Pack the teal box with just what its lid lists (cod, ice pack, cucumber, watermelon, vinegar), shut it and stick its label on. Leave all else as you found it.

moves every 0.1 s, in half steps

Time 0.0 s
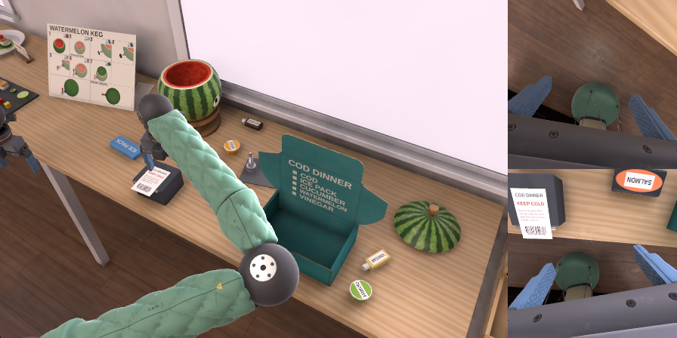C546 R431720460500600500597500476110e496685354 L301742490500600500597500476110e179705464

R498496499 L498498499
B500499500
R497498497 B500495499
B501489498
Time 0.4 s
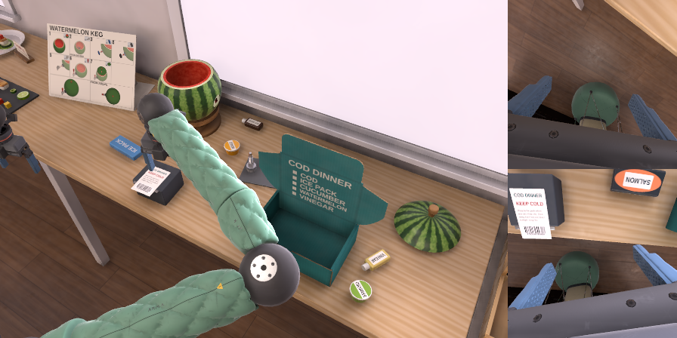C546 R432720460500600500597500476110e497685353 L302742490500600500597500476110e180705464

L501496496 B501483498
B501478498
B501473497
R501496498 B501467495
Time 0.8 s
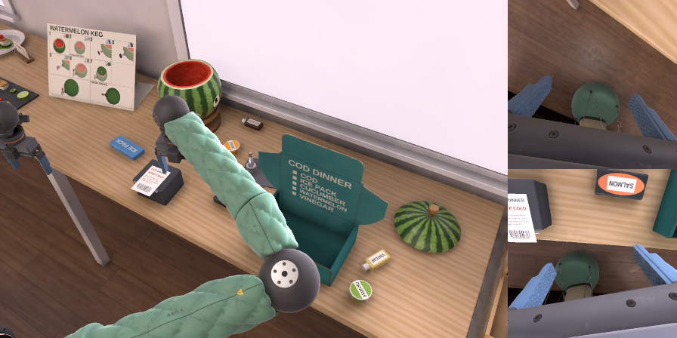C546 R441720457500600500597500475110e507685350 L311742489500600500597500475110e190705463

B501462495
B502458494
B502454494
B502451493
